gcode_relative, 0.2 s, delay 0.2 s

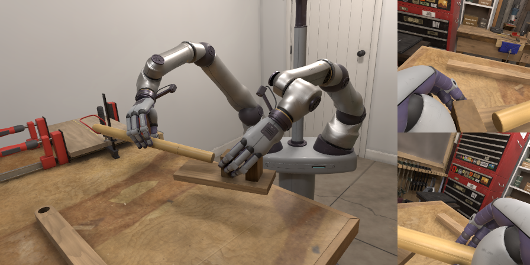R 613 -450 177, 38 29 -88, 93 -10 36, 22, tips 16 34 136, 24 73 138, 6 72 137, -13 69 134. L 656 -211 147, -13 -68 -72, -98 19 0, 47, tips 16 -21 137, 25 -84 138, 6 -84 138, -15 -82 134. Camera 1360 -89 488, -90 -26 -34, -24 97 -8

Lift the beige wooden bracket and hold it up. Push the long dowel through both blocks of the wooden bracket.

T1 G91 G1 X0.0 Y0.9 Z-0.8 A0.0 B0.0 C0.0 S7.4
T2 G91 G1 X-0.2 Y0.2 Z0.3 A0.0 B0.0 C0.0 S31.6
